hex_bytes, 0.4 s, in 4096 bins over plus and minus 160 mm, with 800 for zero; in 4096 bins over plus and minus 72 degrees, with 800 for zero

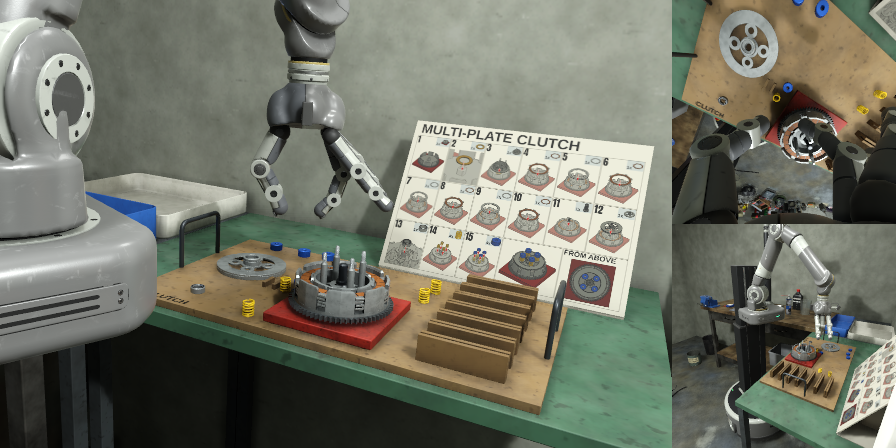R -37 203 891, 1 100 0, 100 -1 7, 39, tips 0 -32 176, 30 123 158, 0 30 178, -30 123 158. Camera 360, 2 25 97, 100 -7 0

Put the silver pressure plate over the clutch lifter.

BD756CABB8037FB53CBF18008008008008008008008008008008097F2
